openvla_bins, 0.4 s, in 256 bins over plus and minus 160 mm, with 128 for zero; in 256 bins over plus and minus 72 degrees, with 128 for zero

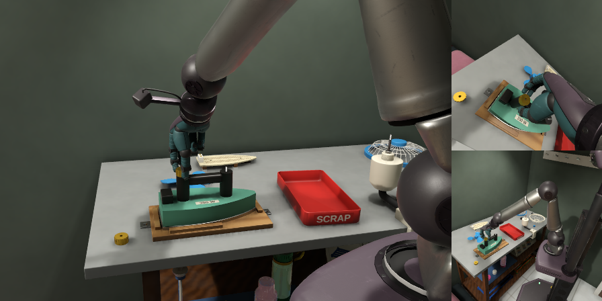R -91 39 814, -1 95 31, -33 -30 90, 31, tips 15 24 124, 24 70 126, 6 70 125, -10 40 66, -21 39 60. Base. Camera 426, 1 -95 -32

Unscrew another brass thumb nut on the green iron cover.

128 127 128 127 198 152 82 128 128 128 128 128 128 128 128 128 128 128 128 128 128 128 128 128 128
